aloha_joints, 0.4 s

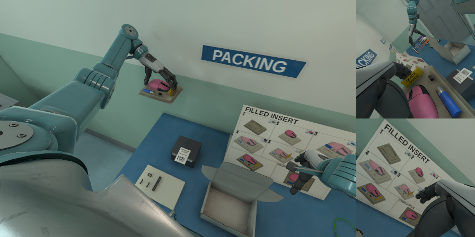R joints 80 39 -96 116 -142 76 -95, 469 -133 240, 0 0 -100, 100 0 0, 96, tips 15 -12 123, 21 106 124, 4 106 125. L joints 61 43 -10 43 81 -111 -90, 493 435 318, 3 -18 -98, -17 97 -19, 96, tips 17 28 114, 23 -116 118, 5 -115 121. Torso joints 441. Base. Head 36 47. Camera 95 47 698, 55 41 -73, 59 -81 0
[1.057, 0.755, -0.181, 0.751, 1.419, -1.930, -1.565, 1.00, 0.017, 0.028, 0.114, 0.023, -0.116, 0.118, 0.005, -0.115, 0.121, 1.399, 0.688, -1.682, 2.020, -2.482, 1.328, -1.650, 1.00, 0.015, -0.012, 0.123, 0.021, 0.106, 0.124, 0.004, 0.106, 0.125, 0.441, 0.000, 0.000, 0.000, 0.633, 0.813]

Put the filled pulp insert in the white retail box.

[1.062, 0.744, -0.161, 0.741, 1.392, -1.940, -1.570, 1.00, 0.014, 0.011, 0.121, 0.022, -0.083, 0.125, 0.005, -0.093, 0.124, 1.388, 0.685, -1.691, 2.008, -2.495, 1.315, -1.645, 1.00, 0.015, -0.012, 0.123, 0.021, 0.106, 0.124, 0.004, 0.106, 0.125, 0.448, 0.000, 0.000, 0.000, 0.633, 0.814]
